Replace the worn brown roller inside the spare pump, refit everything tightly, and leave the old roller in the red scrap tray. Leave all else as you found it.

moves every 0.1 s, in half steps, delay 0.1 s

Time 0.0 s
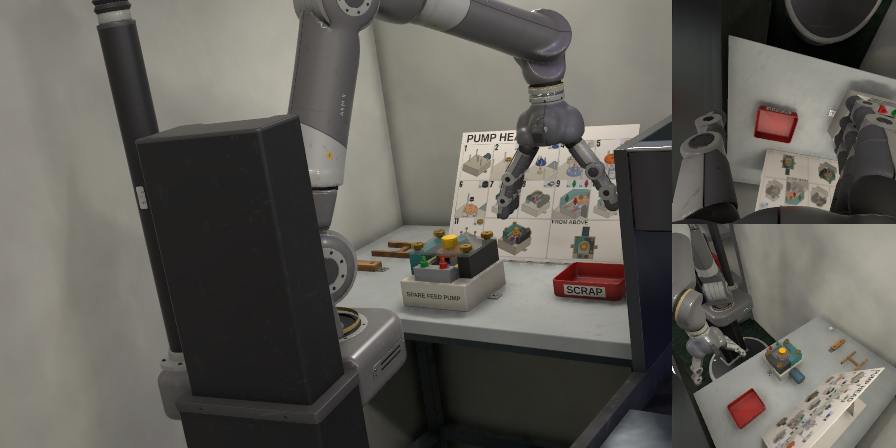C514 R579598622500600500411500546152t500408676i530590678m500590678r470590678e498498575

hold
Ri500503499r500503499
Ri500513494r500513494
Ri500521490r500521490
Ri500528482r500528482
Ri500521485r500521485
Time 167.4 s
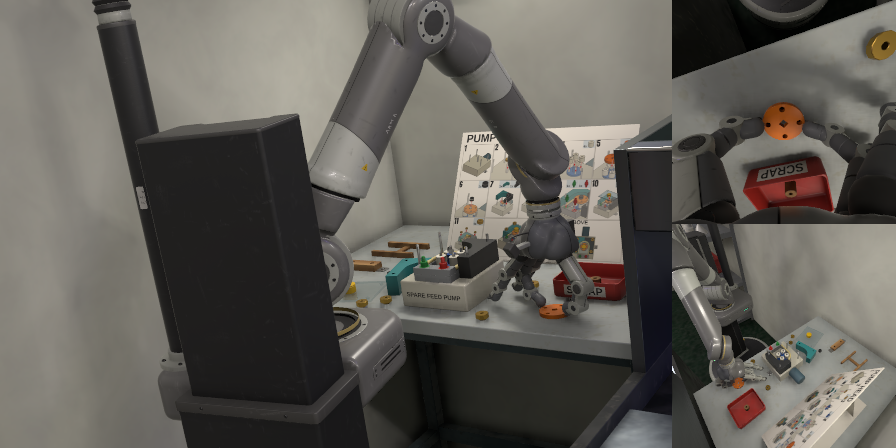C514 R573647626500600500446500584047t500463659i530620661m500533661r470621661e523509576

R495440505500512500500t500506497i500492506m500492497r500492506
R488412514500518500500i500492506r500492506
R479400528500522500500i500492505r500492505
R462404548500524500500i500492505r500492505
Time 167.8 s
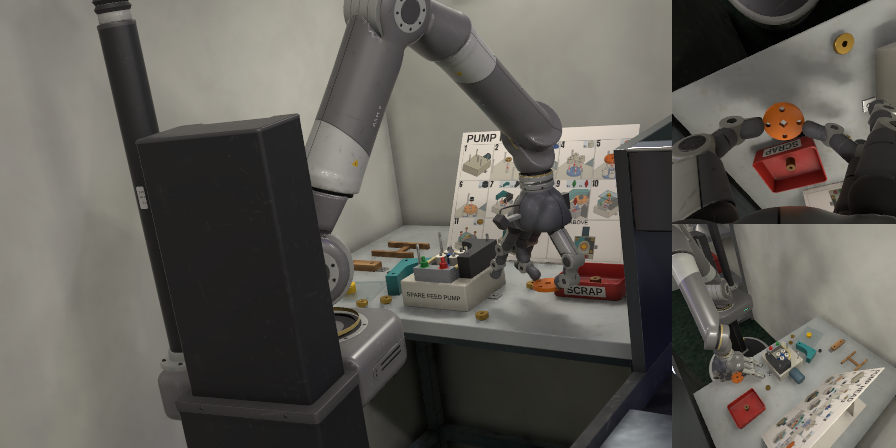C514 R570630629500600500457500590047t500463659i530610668m500534661r470610668e511503574

R447416566500524502500i500492505r500492505
R436434577498524501500i500492505r500492505
R430454586498524500500i500492505r500492504
R427470591500524500500
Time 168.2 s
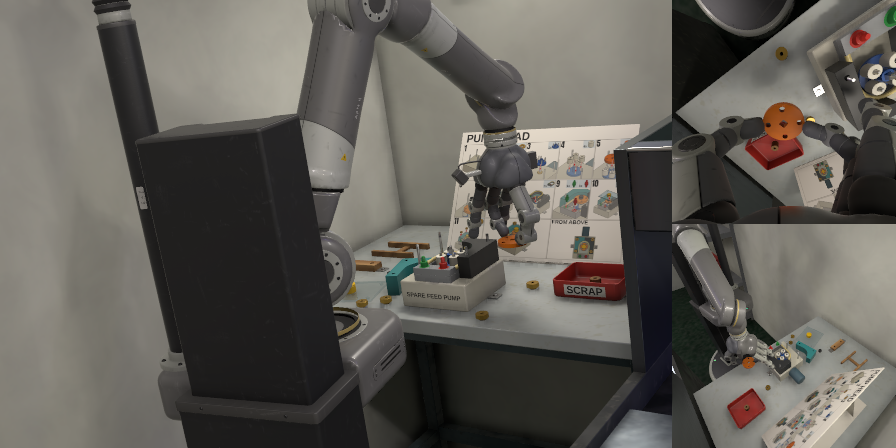C514 R557614646501600500475501597047t500463659i530601674m500534661r470601674e501500578

R425484591501524502500
R428494588501524502500i500499500r500496501
R433502581500522500500
R445512567500518500500
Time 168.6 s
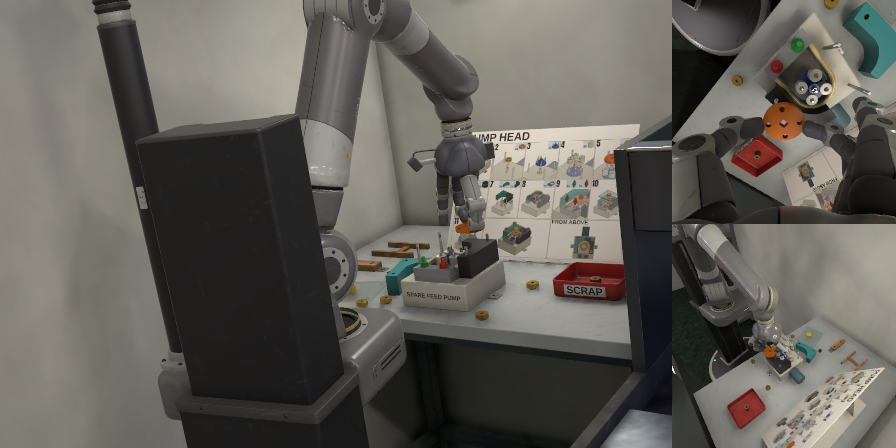C514 R540612665501600499494501600047t500463659i530598675m500534661r470595676e500501585

R459526550502514500500i500498501r500499501e518514529
R479536528502510500500
R491536510502506500500
R497522503
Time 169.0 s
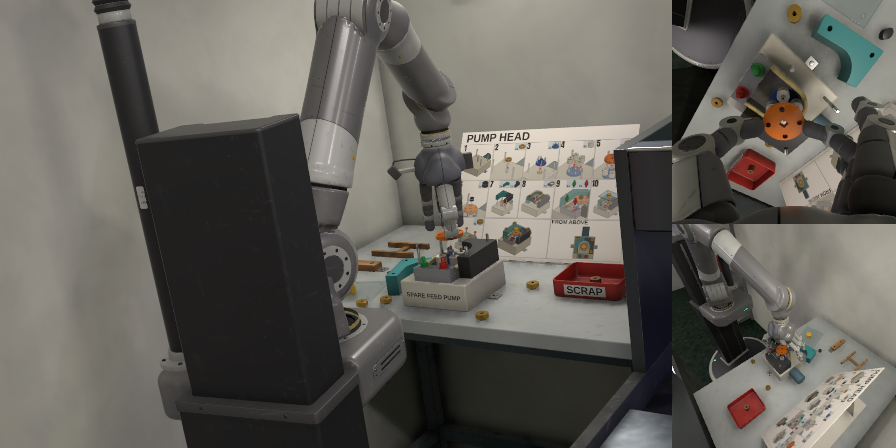C514 R534619672500600499502501600047t500463659i530596676m500534661r470595676e504504591

hold
hold
hold
hold
hold
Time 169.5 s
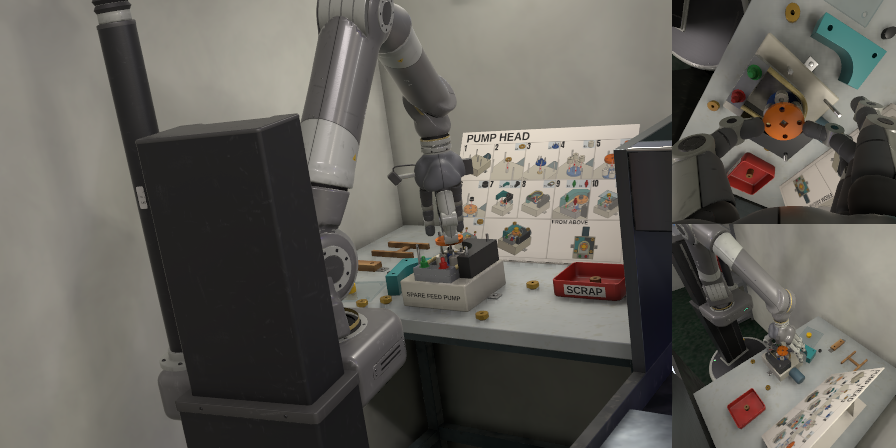C514 R534620672500600500502500600047t500463659i530596676m500534661r470594677e504504591

hold
R500502498500504500500
R500504498500506500500
R500508498
R500514500
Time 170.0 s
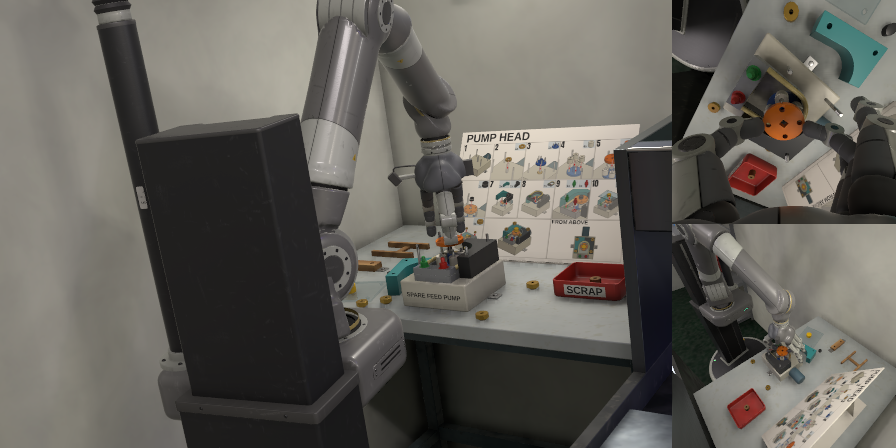C514 R534621672500600500505500600047t500463659i530596676m500534661r470594677e504504591

R500518500
R498520500
R498518500
R500512500
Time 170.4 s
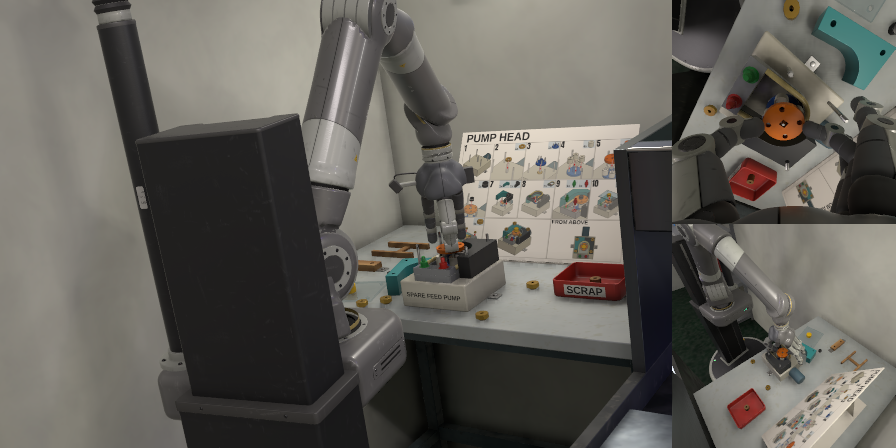C514 R534625672500600500505500600046t500464659i530596676m500533660r470594677e506505593

R500506500
hold
R500500500
hold
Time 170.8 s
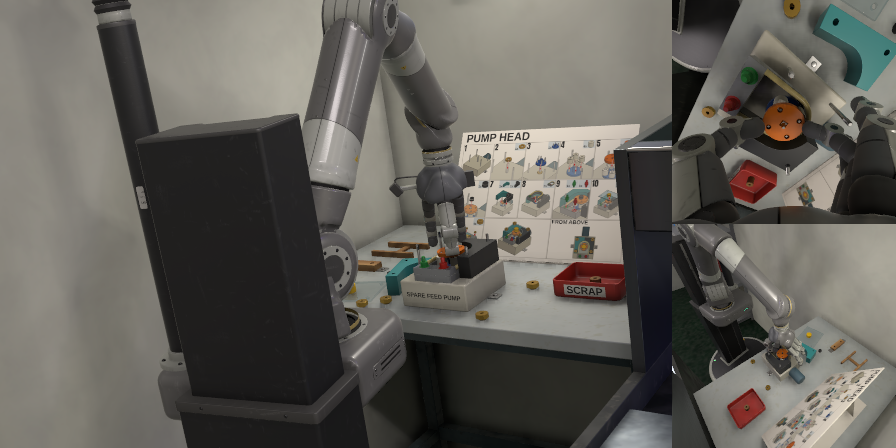C514 R534626672500600500505500600046t500464659i530595676m500533660r470594677e506505593

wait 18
Rt500504498i500499500m500494498
Rt500502499m500498499
Rt500499501i500501500m500501500
Rt500498504i500501500m500502501
Rt500498503
Rt500499501i500510494m500503503r500511494
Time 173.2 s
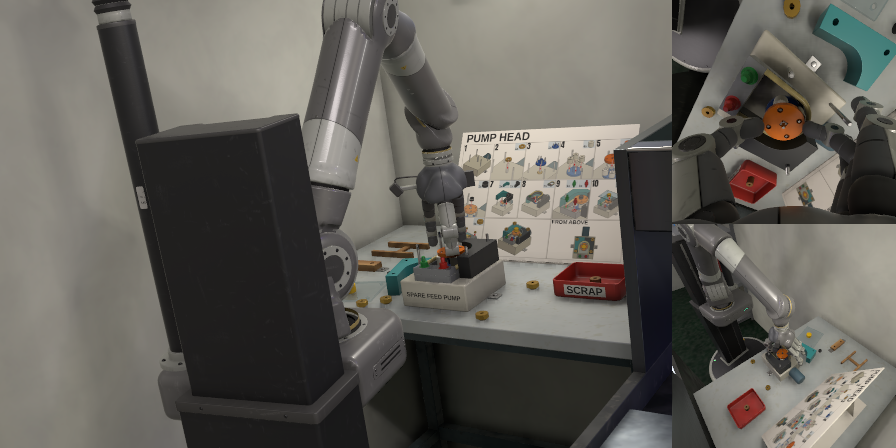C514 R534626672500600500505500600049t500462661i530596676m500534661r470594677e506505593

R500498500500502500500i500519488r500517491
R500482500500512500500i500520487r500517491
R497464503500524500500t500499500i500518488r500516489
R488456514500546500500i500511492r500514490
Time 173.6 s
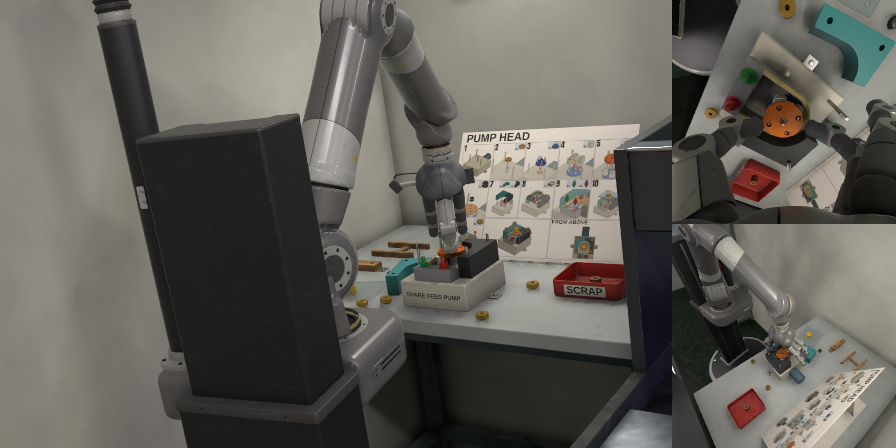C514 R534622672500600500514500599051t500462661i530616664m500537663r470612667e504504592

R481458526500564500500i500508494r500512491
R477472536500564500500
R477490536500554500500i500504496r500503497
R486500523500532502500
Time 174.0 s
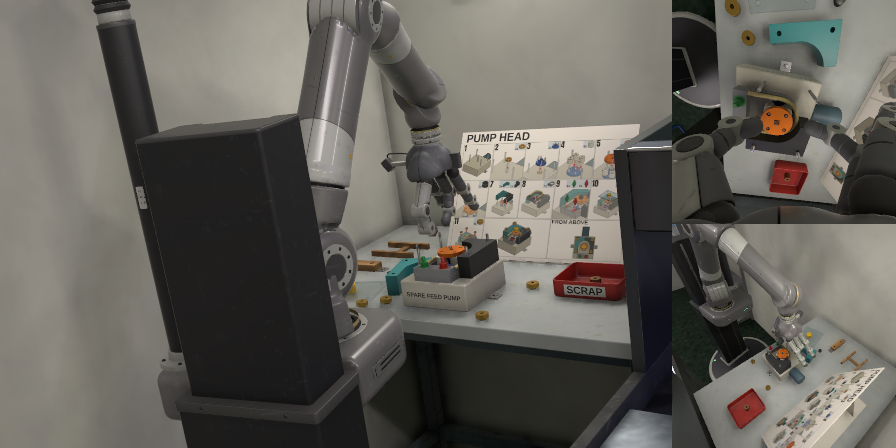C514 R529616679500600500557500582052t500461661i530623659m500537663r470623659e500504595

R496500509500510500500r500503497
R500500500500502500500i500504496r500503497
hold
R498500501t500503498i500503497m500497497
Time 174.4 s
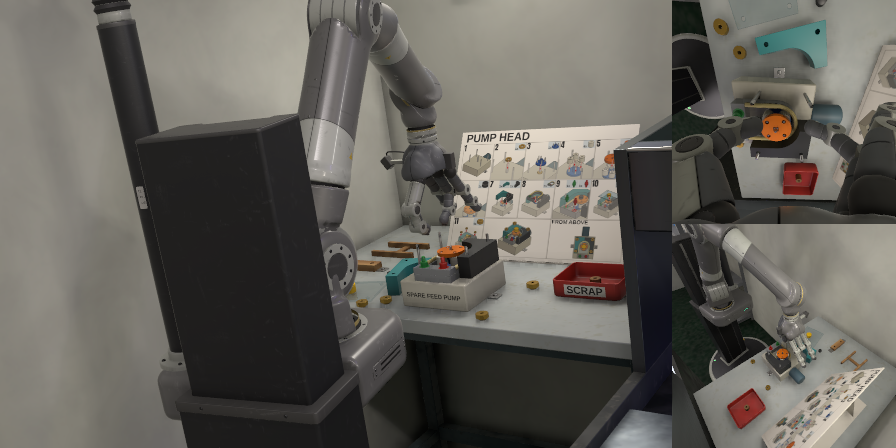C514 R529616680500600500562500579052t500461661i530622660m500537663r470621660e500505596

R485500519500502500500t500512497i500503497m500488497
R472500541500508500500
R457502568500514500500m500490499
R445502585500516500500m500494499
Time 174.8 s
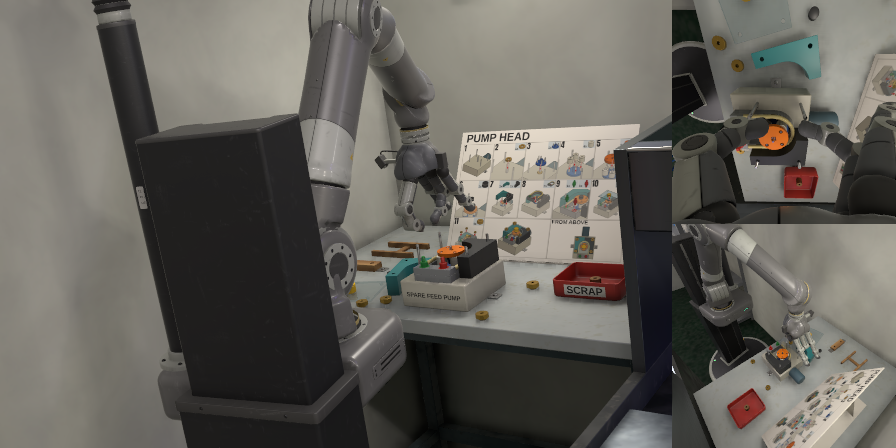C514 R523616689500600500566500575031t500471658i530621660m500526661r470620661e500507602

R436512594500518500500t500505499m500499499
R436526596500520498500t500505499i500502498m500497498r500502498
R445546585502520499500t500498500i500504496m500499500r500504496
R452562571502518500500t500499499i500503497m500496499r500504497e499552566
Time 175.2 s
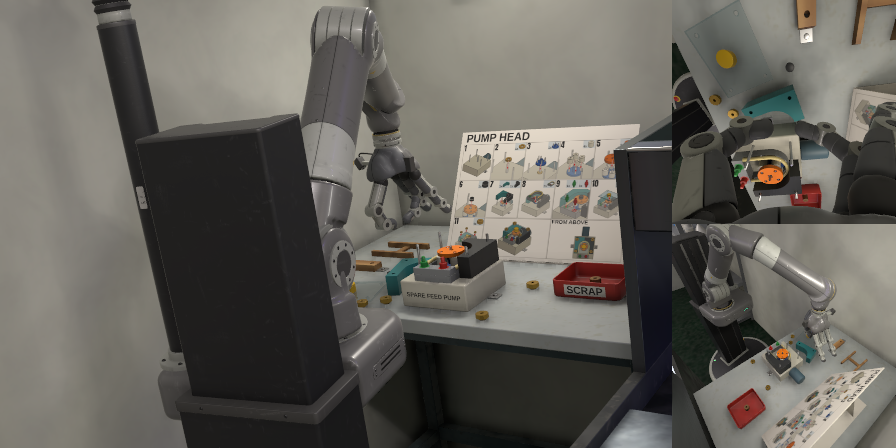C514 R509622710500600499577500564024t500476657i530620661m500523659r470619662e498517619

R468570550502516500500t500500501i500505496m500500501r500506495e502546552
R480572530502514500500t500501500i500504496m500499500r500504496e501536537
R490562514502510500500i500505496m500501501r500502498
R499550506502508499500t500501500i500505496r500502498
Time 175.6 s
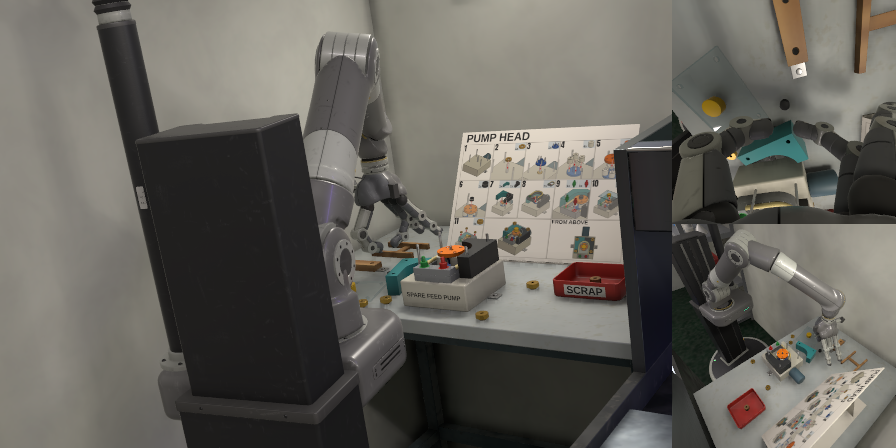C514 R503637718500600499583501555024t500475658i530621661m500522660r470621660e498526629

R500530500i500503497r500505496
R499508498502502500500i500503497
Rr500502498
R502500500
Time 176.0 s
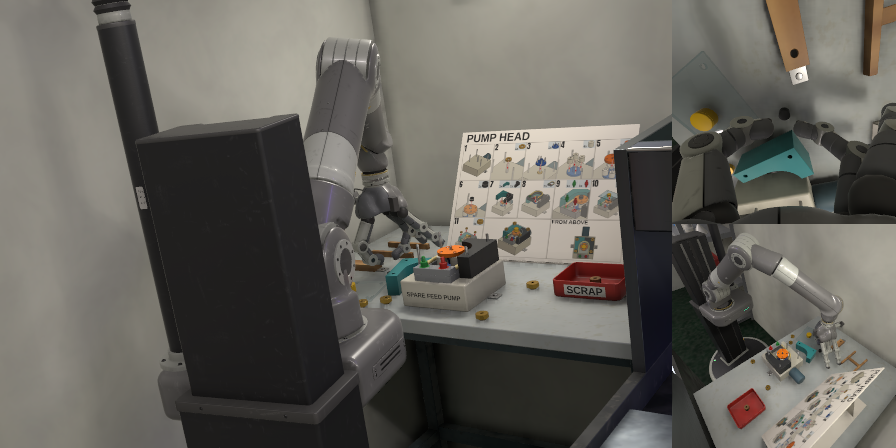C514 R503641718500600500585500553023t500475658i530624657m500522660r470625656e498527630

hold
hold
hold
R502516500
R504532501
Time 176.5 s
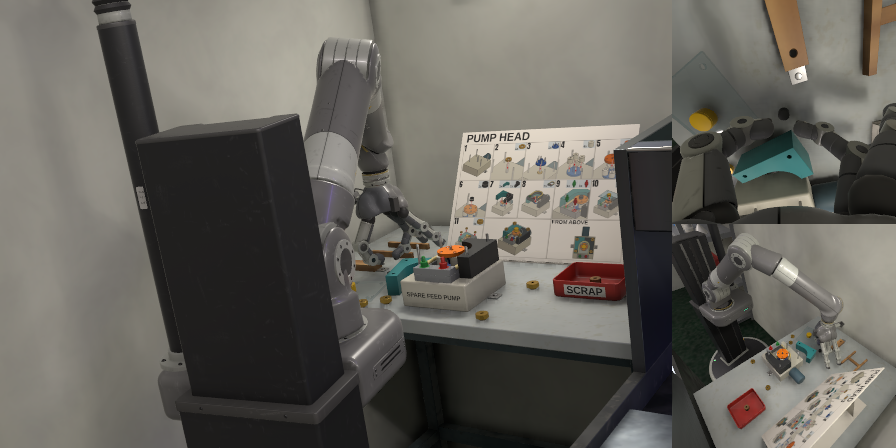C514 R503641718500600500585500553023t500475658i530625657m500522660r470625657e498528630

R502534500
R500524500
R500514498
hold
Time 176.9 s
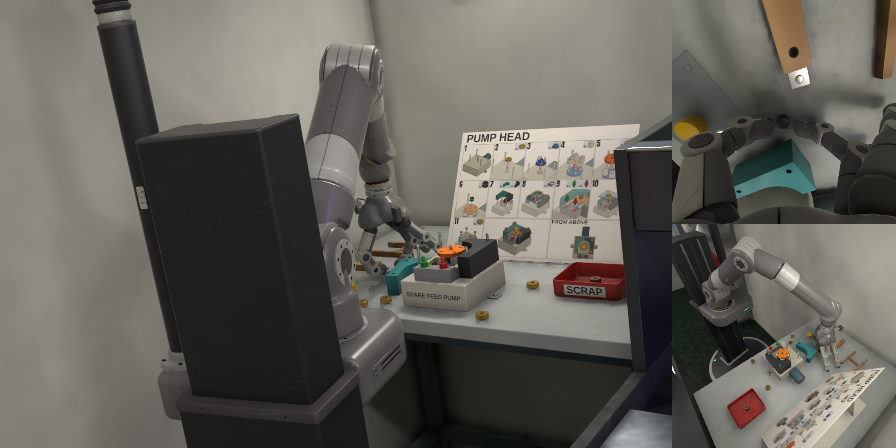C514 R504648718500600500585500553023t500475658i530625657m500522660r470625657e499530632

hold
hold
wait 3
Rt500505500m500495500
hold
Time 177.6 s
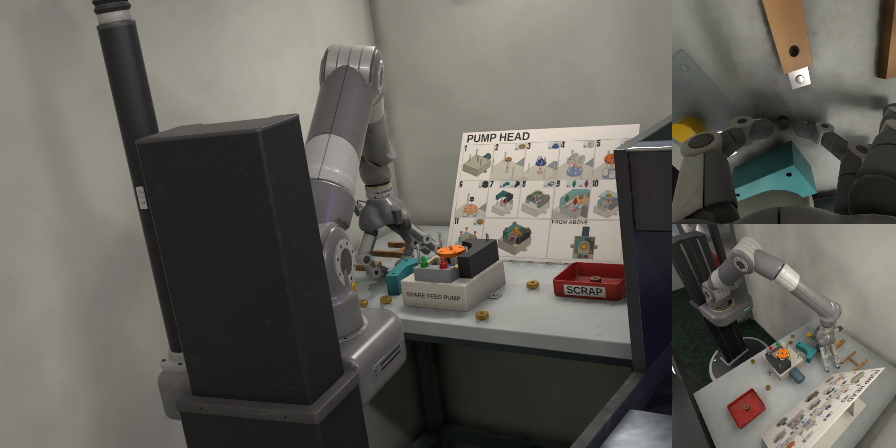C514 R504648718500600500585500553022t500476658i530625657m500522660r470625657e499530632

Rm500495500
Rt500504500m500495500
Rm500495500
Rt500503500m500495500
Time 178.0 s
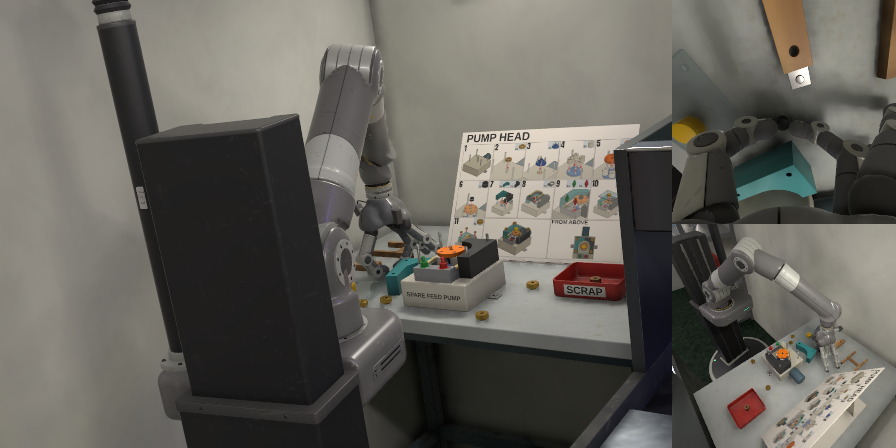C514 R504648718500600500585500553011t500481658i530625657m500515660r470625657e499530632

Rt500499500m500499500
Rt500501498i500498502m500496497r500498502
Rt500502498i500493506m500495497r500494505
Rt500503498m500495497r500493506
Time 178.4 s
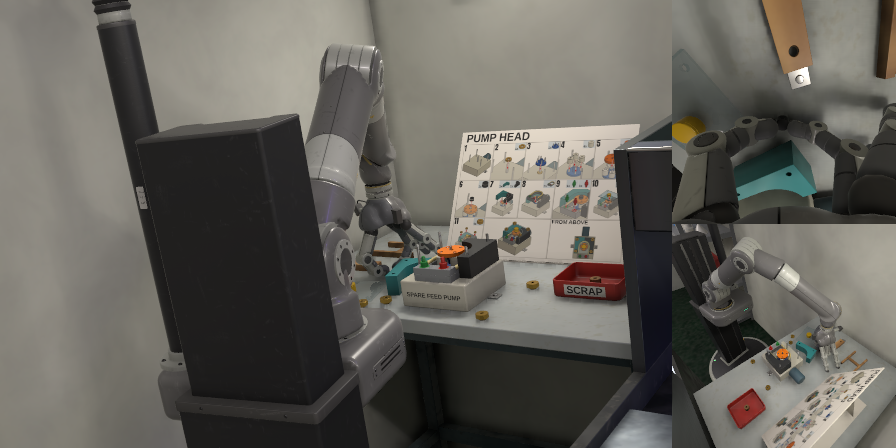C514 R504648718500600500585500553010t500481658i530623659m500514659r470623658e499530632

R500488500i500493506
R500466498500498500500t500504499i500494505r500494505
R504440493t500504498i500494505m500495498r500494505
R512418484500498500500t500505498m500494498r500494504
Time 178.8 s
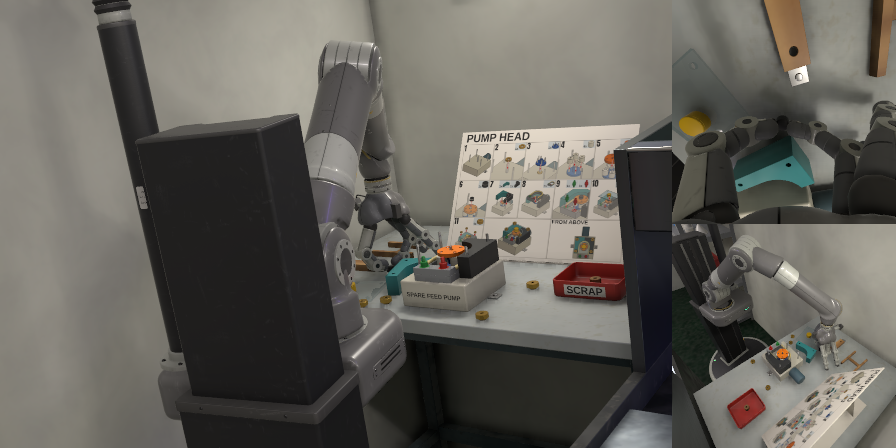C514 R504641717500600500584500554009t500481658i530615665m500514660r470616665e498527629

R522410470500496500500m500493497
R532412452500496500500t500506497m500492496r500498502
R542426434500496500500i500498501m500491496r500493504
R552444422498496501500i500497502m500490495r500492505
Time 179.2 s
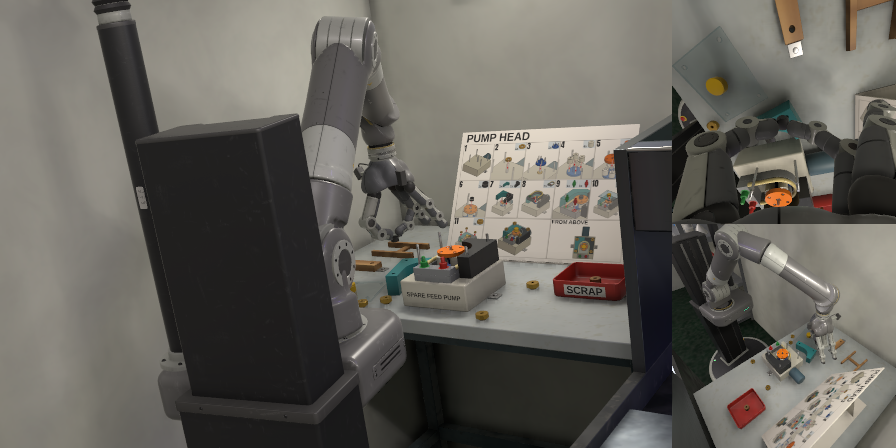C514 R511622707501600501583499556009t500481658i530612668m500514660r470611668e498515616

R557462415498496501500e512460431
R560478412498496500500t500507496i500495503r500493504
R560488414498496500500
R554494420498496501500r500495503
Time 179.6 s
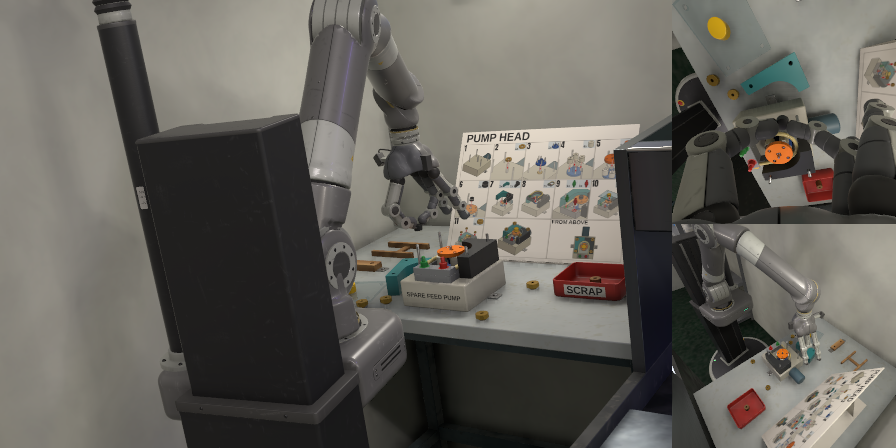C514 R524616688500600501581499559009t500481658i530607671m500514660r470602673e499506601

R548500429i500496502r500496502
R542502438500498500500i500496502
R530510454i500495502
R517522471498498500500i500495502r500498500
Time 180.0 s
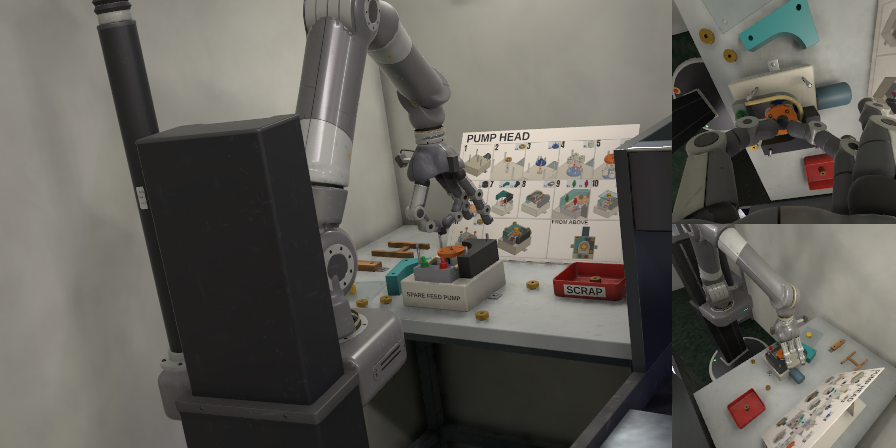C514 R533617674500600501580499561009t500481658i530602673m500514660r470598675e499503593

R511524488i500495502r500498500
Ri500495502r500498501
hold
hold
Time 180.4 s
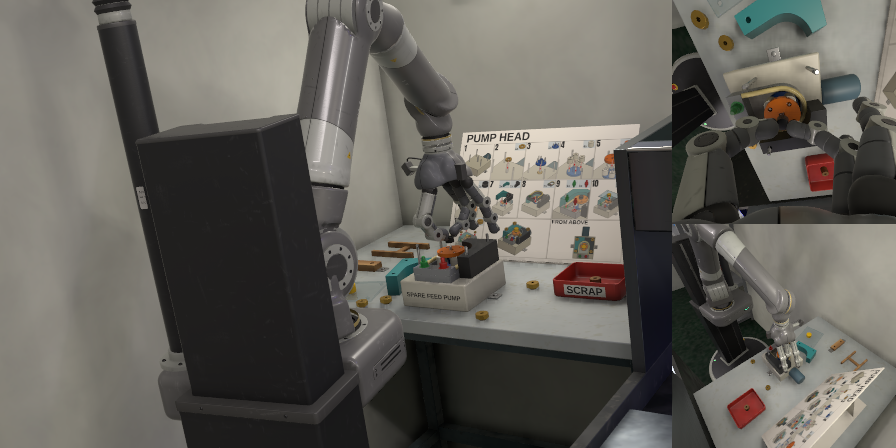C514 R535620672500600500579500561009t500481658i530596675m500514660r470596676e500503593

R500500500
hold
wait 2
R500508500
R500516500
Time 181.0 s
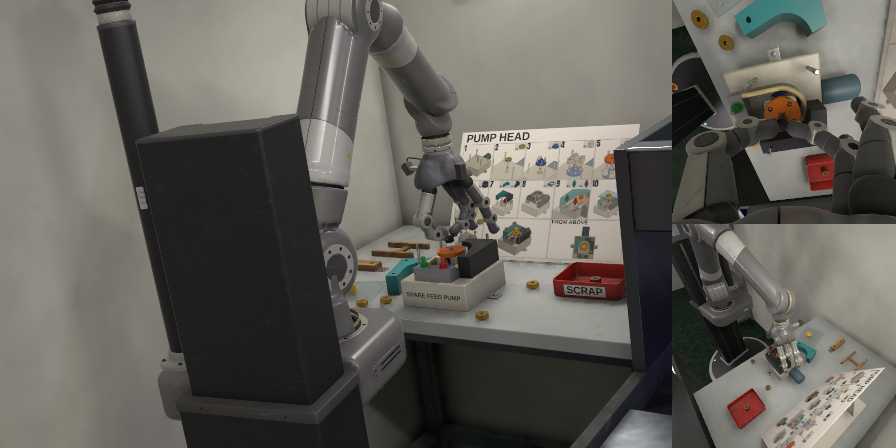C514 R535621672500600500579500561009t500481658i530596676m500514660r470595676e500504593

R500516500
R500512500
R500508500
hold
